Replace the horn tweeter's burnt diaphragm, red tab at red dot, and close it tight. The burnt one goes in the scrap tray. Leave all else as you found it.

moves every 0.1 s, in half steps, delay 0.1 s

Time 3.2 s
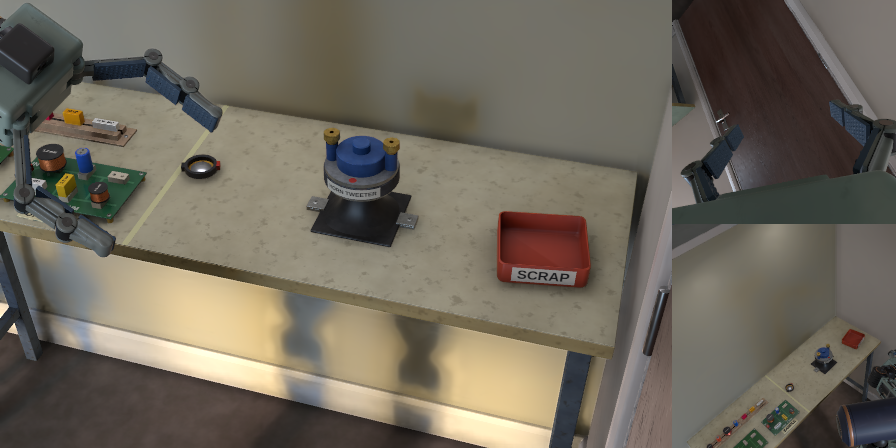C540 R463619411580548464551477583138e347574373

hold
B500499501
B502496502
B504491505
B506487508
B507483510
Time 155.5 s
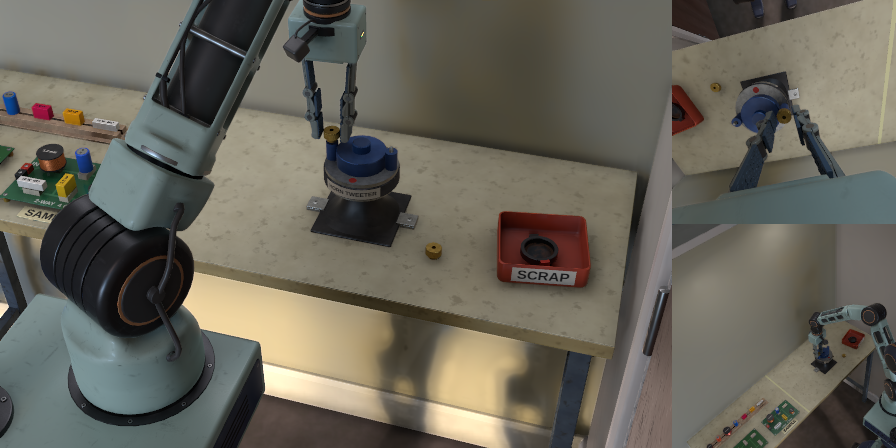C540 R494695542500600500403500525030e488583465

R500500500500528500500
R500500500502564500500
R500500500502600500500
R500500500500616500500
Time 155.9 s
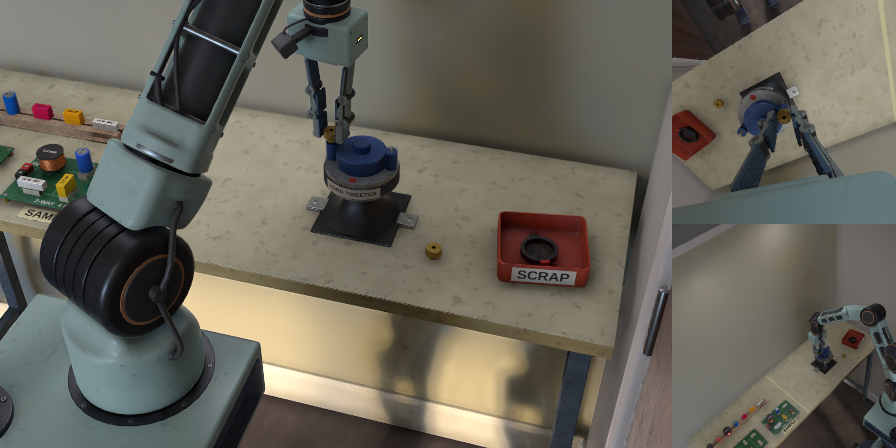C540 R494695542500600500425500566023e485581466

R500500500500616502500
R502500500500618502490
R502500500500618500500
R502500498500618500500
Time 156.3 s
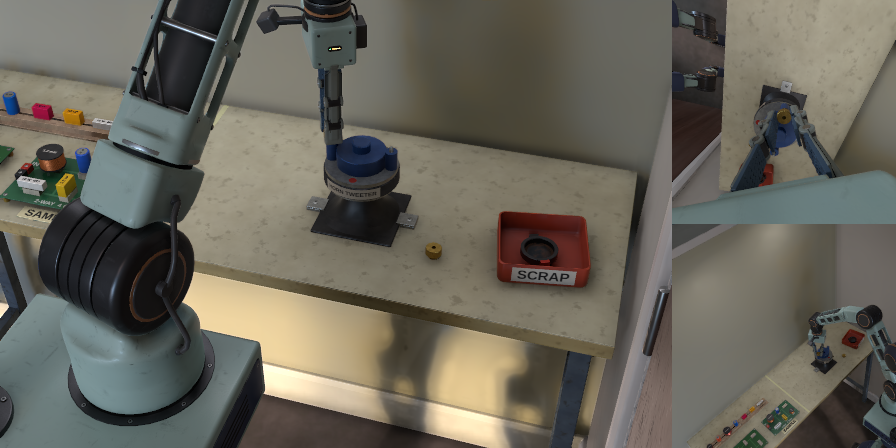C540 R494695542499600500492500600023e480580468

R502500498500618500500
R502500498500618500500
R500500498500616500500
R500500498500616500500
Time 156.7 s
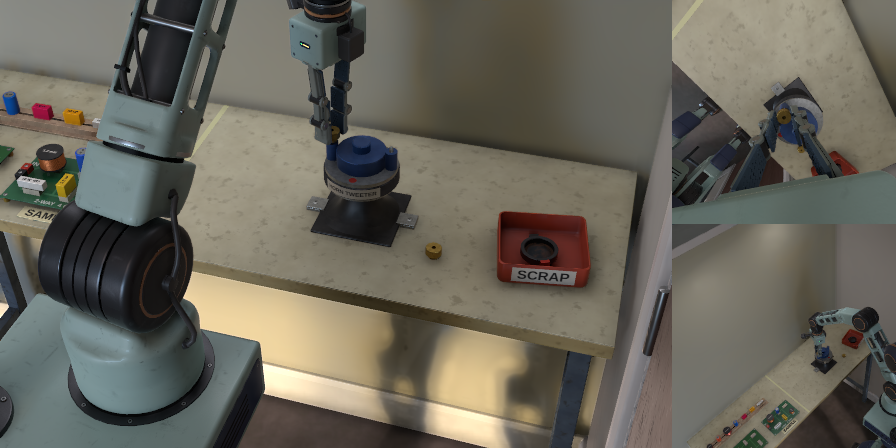C540 R494695542499600500579500561023e472579470

R500500498500618500500
R500500498500618500500
R500500498500618502500
R500500498500618502500
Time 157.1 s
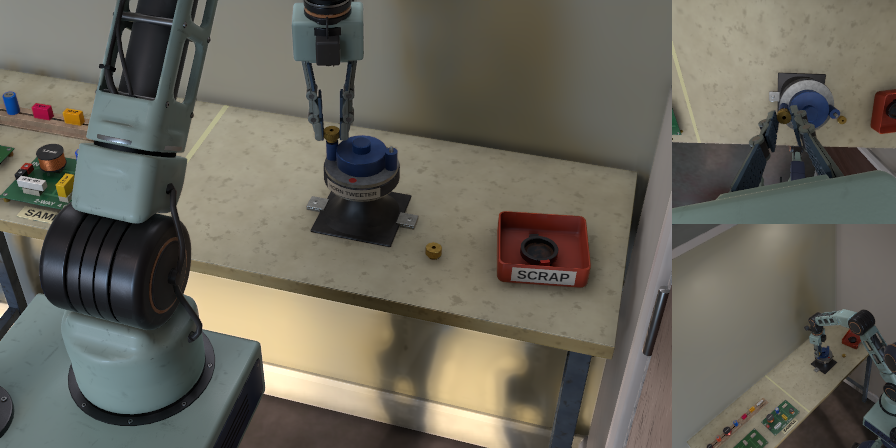C540 R494695542500600500597500477023e465578473

R500500498500618502500
R500500498500618502500
R498500498500616502500
R498500498500618502500
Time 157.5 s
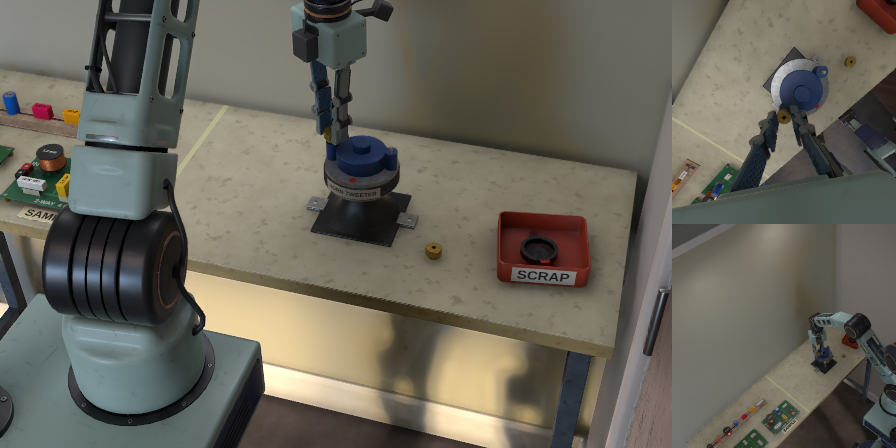C540 R494695542500600500554500416023e460579475

R498500498500618502500e465508515
R498500498500616502500
R498500498500616500500
R498500500500618500500
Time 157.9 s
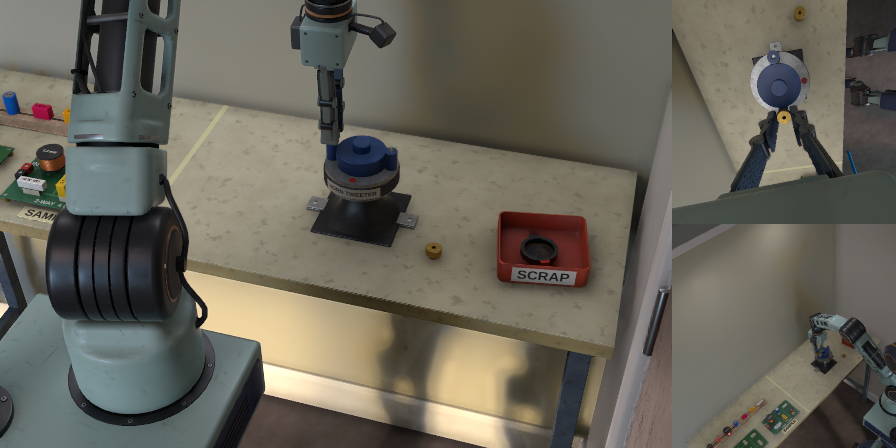C540 R494695542500600500458500409023e452581479

R498500500500616500500
R498500500500616500500
R500500500500618500500
R500500500500618500500
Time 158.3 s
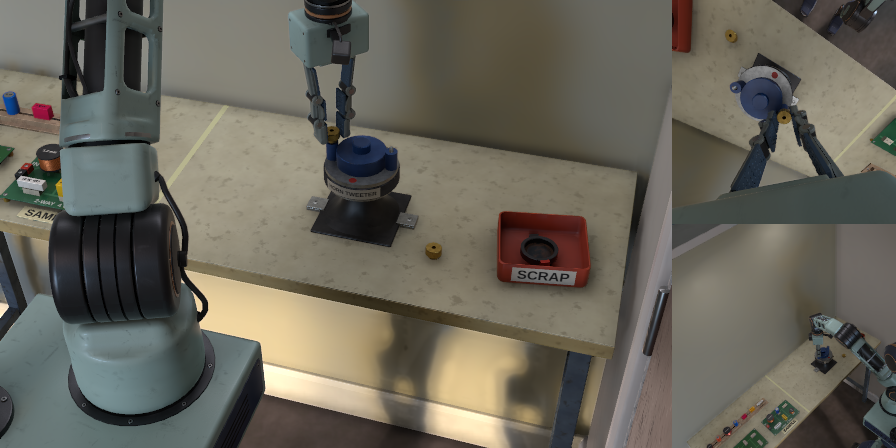C540 R494695542500600500403500475023e445584482

R500500500500610500500
R500498500500566500500
R500498500500522500500
hold
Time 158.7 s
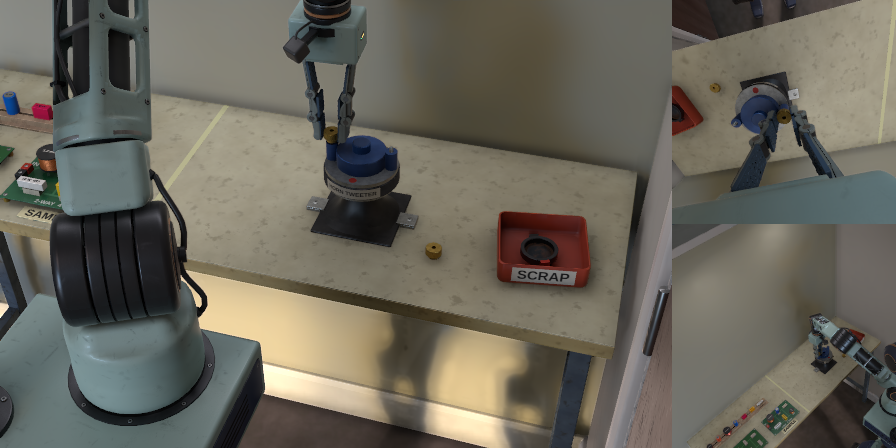C540 R494695542500600500404500527023e441586483

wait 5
R502496500
hold
hold
R502496500500490500510
R502496500500472500507
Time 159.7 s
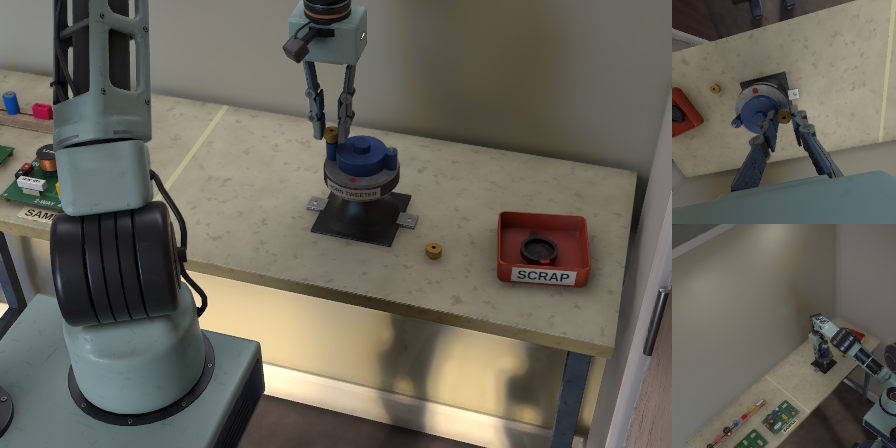C540 R494695542500600500403500524025e441586483

R500498500500436500500
R498502500500402500500
R498500500500386500500
R500500498500382500500
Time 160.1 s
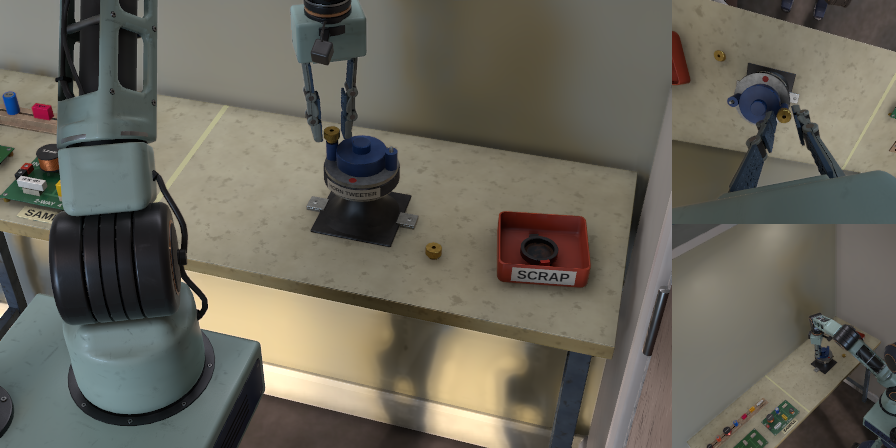C540 R494695542500600500408500460030e446583481

R500500500500382500500
R500500500500382500500
R500500500500384500500
R500500500500382500500
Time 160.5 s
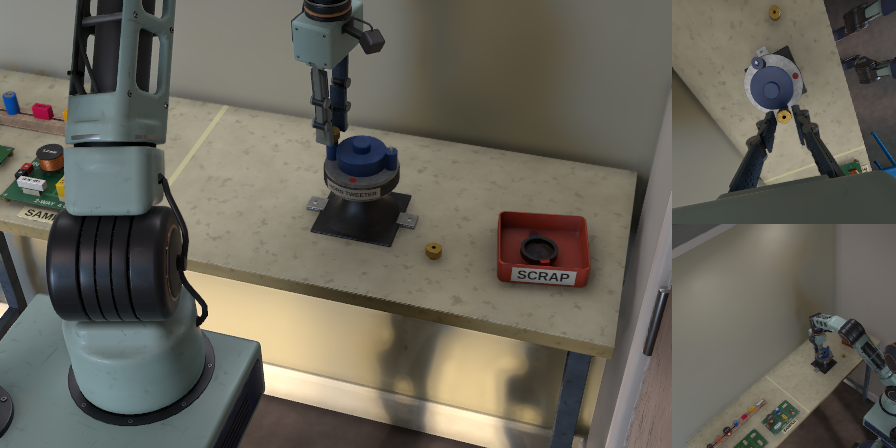C540 R494695542500600500473500404030e453580478

R500500500500384500500
R500500500500384500500
R500500500500384500500
R500500500500382500500
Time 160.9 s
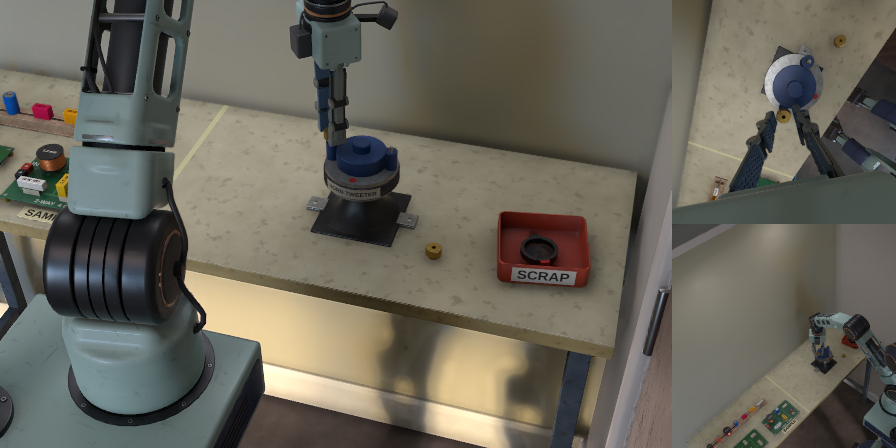C540 R494695542500600500547500412030e458579475

R500500500500382500500
R500500500500384500500e524498492
R500500500500382500500
R500500500500384500500
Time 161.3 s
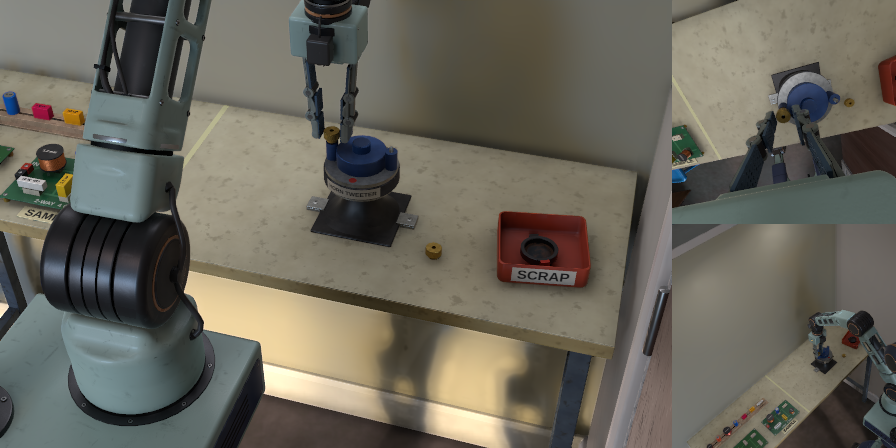C540 R494695542500600500600500492030e466578472

R500500500500382500500
R500500500500382500500
R500500500500382500500
R500500500500384500500
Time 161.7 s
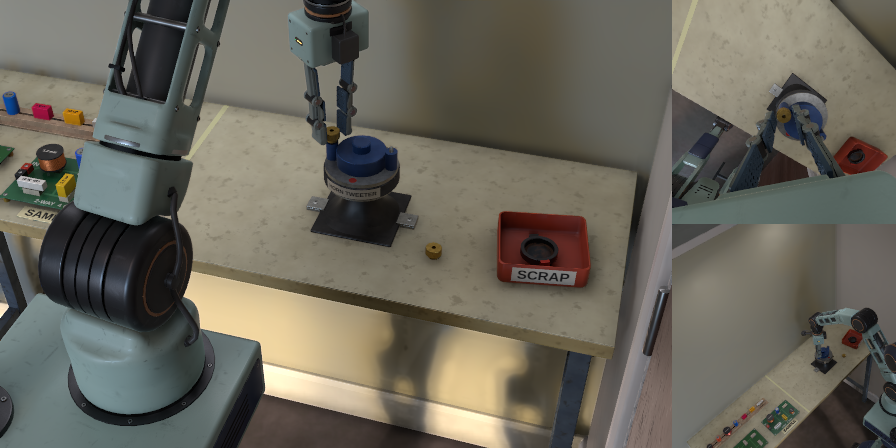C540 R494695542500600500569500573030e473579470

R500500500500384500500
R500500500500382500500
R500500500500384500500
R500500500500382500500
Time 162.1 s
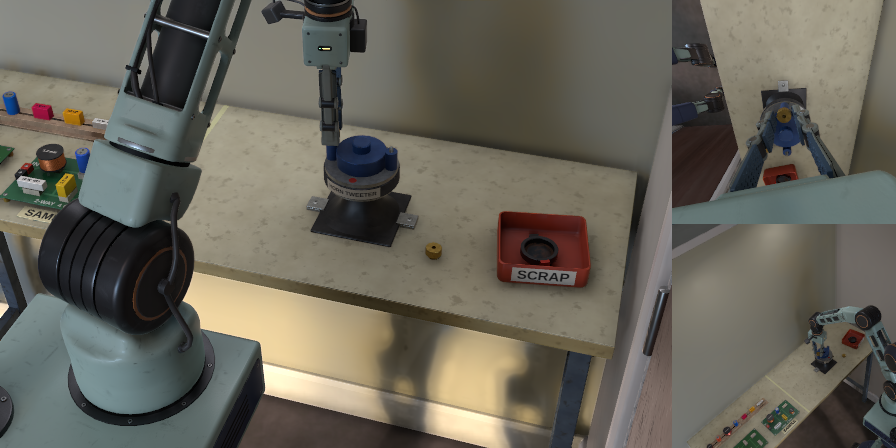C540 R494695542500600500499500600030e478579468

R500502500500384500500
R500500500500382500500
R500500500500382500500
R500500500500390500500
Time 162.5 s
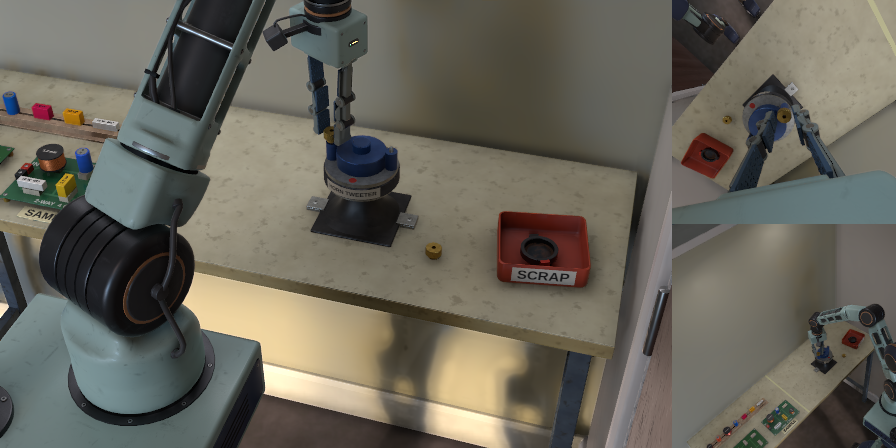C540 R494695542500600500415500553030e486582466

R500500500502432500500
hold
hold
hold
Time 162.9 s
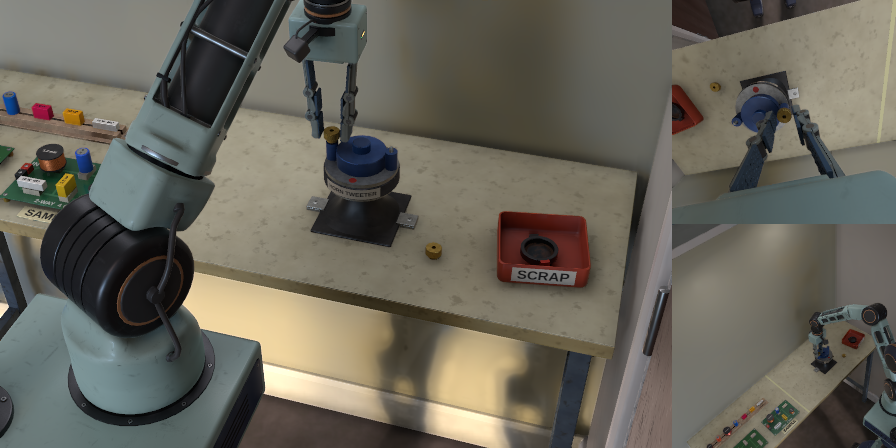C540 R494694542500600501403500525030e489582464

hold
hold
R500502500
R500504500
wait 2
